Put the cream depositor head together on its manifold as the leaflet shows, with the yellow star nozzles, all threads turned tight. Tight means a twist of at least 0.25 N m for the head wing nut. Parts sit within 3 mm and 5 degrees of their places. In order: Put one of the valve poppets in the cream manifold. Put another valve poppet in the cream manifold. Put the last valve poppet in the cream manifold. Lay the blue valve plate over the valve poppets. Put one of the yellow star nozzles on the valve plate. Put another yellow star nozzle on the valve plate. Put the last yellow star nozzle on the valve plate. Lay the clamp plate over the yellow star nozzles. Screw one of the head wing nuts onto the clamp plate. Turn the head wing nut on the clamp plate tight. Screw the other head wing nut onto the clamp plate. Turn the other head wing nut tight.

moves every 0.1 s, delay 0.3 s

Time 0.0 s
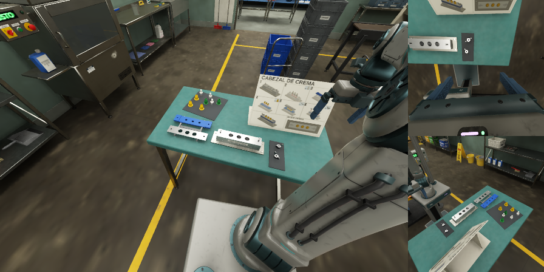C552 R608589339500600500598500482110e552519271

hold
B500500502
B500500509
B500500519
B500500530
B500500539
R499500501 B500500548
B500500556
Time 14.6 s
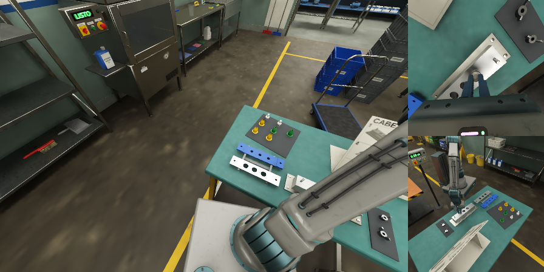C552 R639656293500600500535500406011e583531281

hold
R500500500500500500513
hold
hold
hold
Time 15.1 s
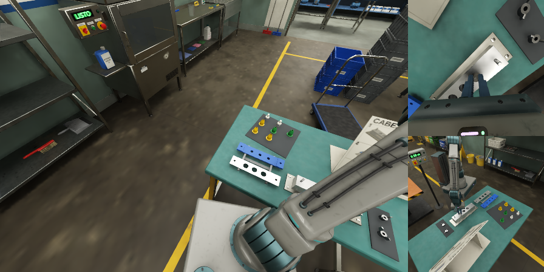C552 R639657293500600500535500406011e584531282

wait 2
R500487500
R499474503
R497466515
R494470530500500500503
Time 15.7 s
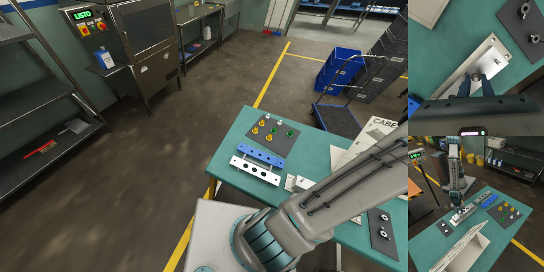C552 R639656293500600500535500406024e583530281

R491482545
R489494554
R489501558
R489503559
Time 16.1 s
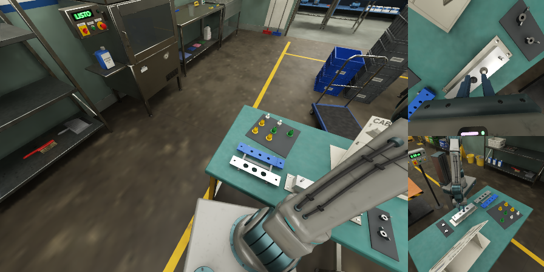C552 R637644303500600500535500406027e575527282

R489502558
R488502558
R489502558501500500503
R489502558
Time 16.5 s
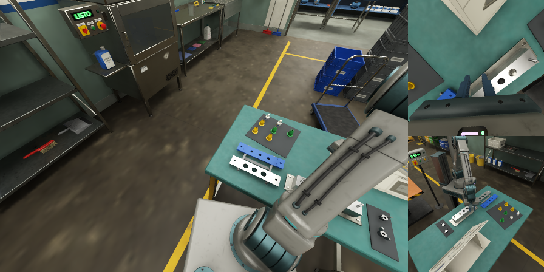C552 R633645327500600500535500406027e574530292

R489502558
R488502558
R488502558
R489502557
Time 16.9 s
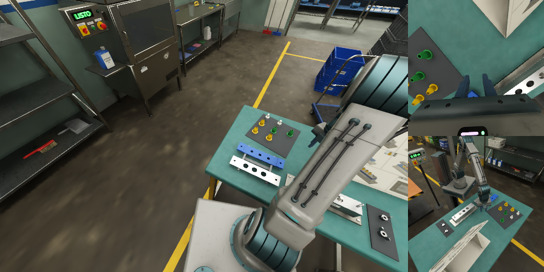C552 R628646351500600500535500406030e574536304

R489502557500500500503
R488502558
R488503558
R489504557501500500500
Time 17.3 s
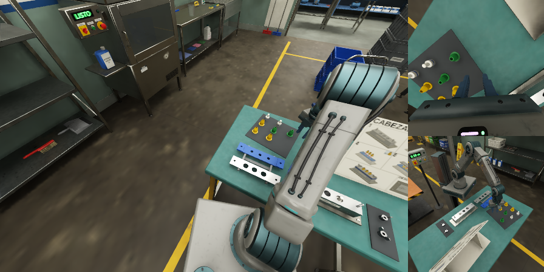C552 R624647374500600500534500406032e574545316

R489506555
R490509550
R493513535
R497516519
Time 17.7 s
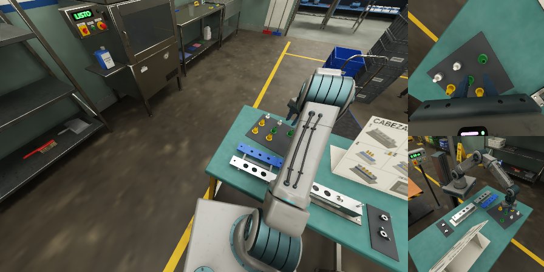C552 R620648397500600500534500406033e574559329

R500511507
hold
R500500500
hold
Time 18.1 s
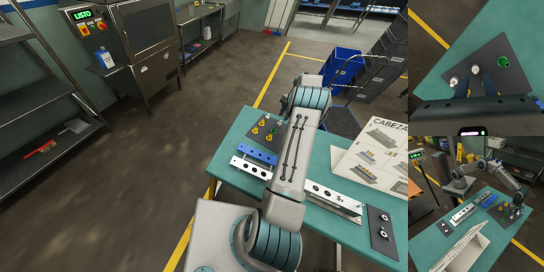C552 R618653408500600500534500406033e575569335

R500501500
R501510500
R501519499
R501522499
